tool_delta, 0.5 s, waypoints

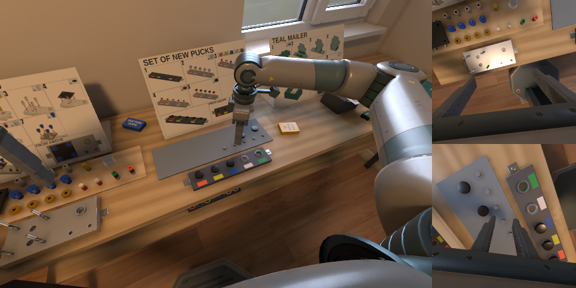R 84 498 462, 0 100 0, -21 0 -98, 39. L -380 301 154, 0 100 0, 96 0 30, 128. Camera 1316, 0 76 65, 100 0 0

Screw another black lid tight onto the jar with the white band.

R507450511501500385500 L500500500500500500500
